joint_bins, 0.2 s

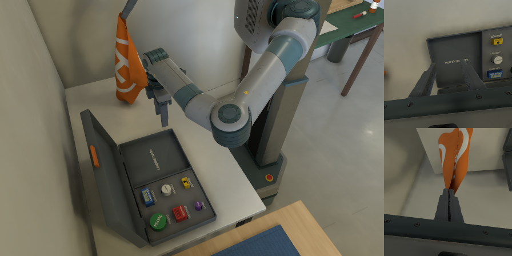R joints 118 41 -104 135 -107 89 -74, 567 -200 450, 57 -13 -81, 23 97 0, 2. L joints 73 39 -82 115 76 -93 79, 532 164 206, 0 0 -100, -7 100 0, 59. Torso joints 803. Base. Camera 680 922 1005, -22 -63 -75, -94 33 1

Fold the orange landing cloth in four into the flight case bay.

128 128 128 128 128 128 128 1 128 128 128 128 128 128 128 118 128 128 128 128
